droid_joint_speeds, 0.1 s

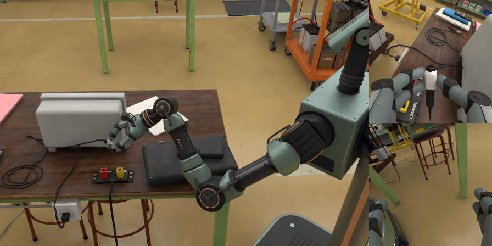R joints -11 31 53 122 -69 -23, 366 -337 429, 52 77 -37, 75 -62 -23, 126, tips 0 -75 146, 12 74 147, -12 74 147. L joints 35 29 106 -9 -97 141, 617 507 883, 56 60 -57, 81 -55 22, 12, tips 0 15 145, 12 -15 146, -12 -14 146. Torso joints 463. Camera -222 1075 1678, 54 -61 -59, -75 -66 0

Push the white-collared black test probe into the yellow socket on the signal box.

[0.00, 0.00, 0.00, 0.00, 0.00, 0.00, 0.00, 0.000, 0.000, 0.000, 0.000, 0.000, 0.000, 0.000, 0.000, 0.000, -0.18, 0.07, 0.18, -0.07, 0.12, -0.02, 1.00, 0.000, 0.000, 0.000, 0.000, 0.000, 0.000, 0.000, 0.000, 0.000, 0.000]
